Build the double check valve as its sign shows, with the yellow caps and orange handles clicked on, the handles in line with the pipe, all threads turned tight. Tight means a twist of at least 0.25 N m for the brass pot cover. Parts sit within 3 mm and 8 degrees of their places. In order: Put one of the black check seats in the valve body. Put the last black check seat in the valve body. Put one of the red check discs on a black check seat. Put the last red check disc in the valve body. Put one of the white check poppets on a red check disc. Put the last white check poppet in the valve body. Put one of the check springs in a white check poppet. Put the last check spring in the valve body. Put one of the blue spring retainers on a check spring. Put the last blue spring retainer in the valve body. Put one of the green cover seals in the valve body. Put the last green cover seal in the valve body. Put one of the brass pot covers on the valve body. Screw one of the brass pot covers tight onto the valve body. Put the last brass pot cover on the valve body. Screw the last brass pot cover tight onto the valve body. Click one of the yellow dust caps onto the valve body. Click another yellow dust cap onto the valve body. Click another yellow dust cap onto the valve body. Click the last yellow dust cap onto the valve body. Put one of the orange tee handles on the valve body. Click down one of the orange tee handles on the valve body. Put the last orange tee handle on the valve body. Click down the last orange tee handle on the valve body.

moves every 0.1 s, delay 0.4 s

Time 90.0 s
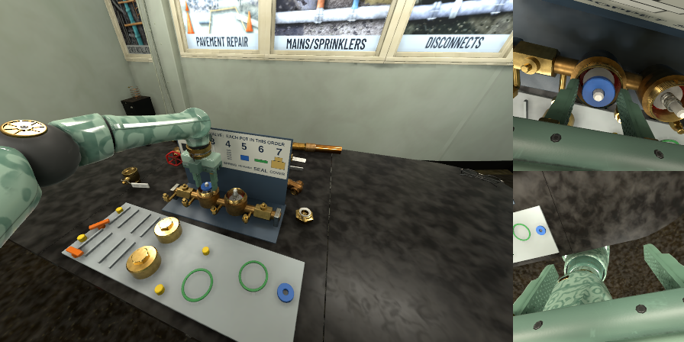C536 R577529272500600501594501466110e627510236 L459603366500600500595500469049e422536305 E506536

L533492460
L534496459
L534499459
L534501459
L534504459
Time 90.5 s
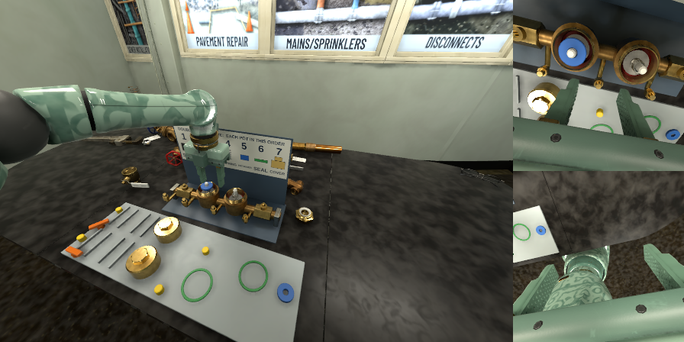C536 R577528272500600501594501466110e627510236 L469590353500600501595501469049e420523302 E506536

L534507459
L534510459
L533513460e529494501
L533515461
L533516461
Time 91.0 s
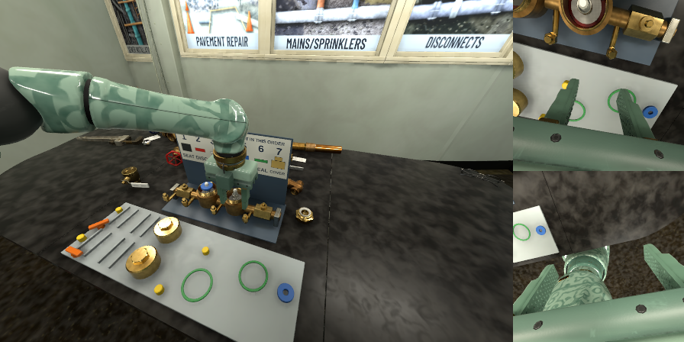C536 R577528272500600501594500466110e627509236 L488590331500600501595500469049e426516300 E506536

L532517462
L529519465
L525521469
L517520478
L509517488
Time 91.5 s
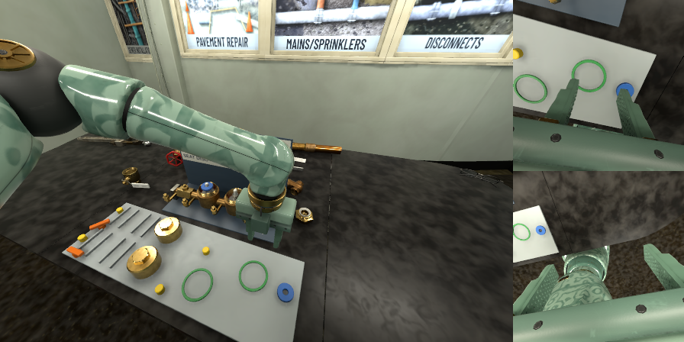C536 R577529272500600501594500466110e627510236 L507598309500600500595500469049e441514301 E506536

L503509496
L501502499
hold
hold
L499513499
